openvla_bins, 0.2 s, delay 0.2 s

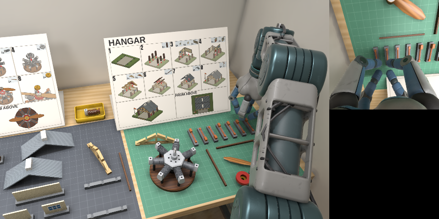R 271 11 920, -6 74 67, -83 -41 37, 23, tips 0 -21 157, 21 0 157, 0 21 157, -21 0 158. Base. Camera 688, 5 -73 -68

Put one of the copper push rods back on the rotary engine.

129 129 131 128 126 127 36 128 128 128 128 128 128 128 128 128 128 128 128 128 128 128
